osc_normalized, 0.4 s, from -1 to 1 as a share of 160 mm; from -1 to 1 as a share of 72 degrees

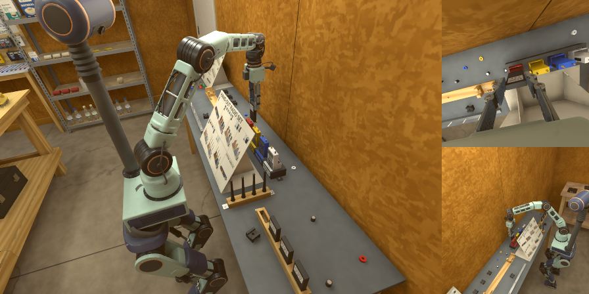R 528 274 1063, 0 0 -100, -2 -100 0, 50. Base. Camera 114 -658 1590, 18 77 -61, 95 -30 -9

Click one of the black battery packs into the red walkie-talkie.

[-0.012, 0.004, -0.238, 0.003, -0.001, 0.000, 0.41, 0.000, 0.000, 0.000]
